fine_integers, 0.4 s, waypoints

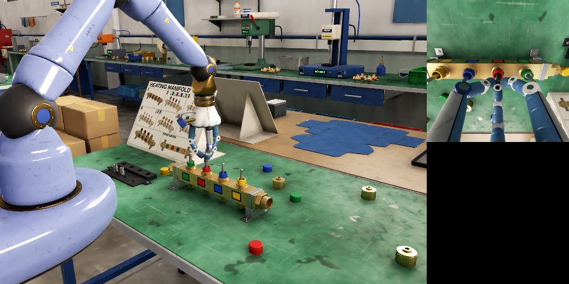R 544 5 135, 0 1 -100, 50 86 0, 10, tips 0 -13 146, 12 6 146, -11 6 146. Base. Camera -203 -758 506, 68 67 -30, 69 -72 -3
54362,509,13472,-8172,-30317,-78,986,0,-1312,14567,1152,649,14551,-1084,613,14563,0,0,0

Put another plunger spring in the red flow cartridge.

54300,537,12491,-8166,-30319,-77,0,0,-349,14090,-53,-42,13870,35,-146,13870,-7,10,1
